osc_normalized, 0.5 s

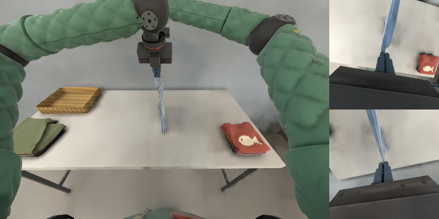R 879 31 1236, -9 0 -100, 0 100 0, 3. L 581 33 1233, 37 0 -93, -1 -100 0, 2. Base. Head 0 42. Camera 149 1 1431, 74 0 -68, 0 -100 0

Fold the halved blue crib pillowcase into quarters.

[0.000, 0.426, 0.247, 0.000, 0.000, 0.000, 0.90, -0.010, 0.424, 0.247, 0.000, 0.000, 0.000, 1.00, 0.000, 0.000, 0.000, 0.000, 0.000]
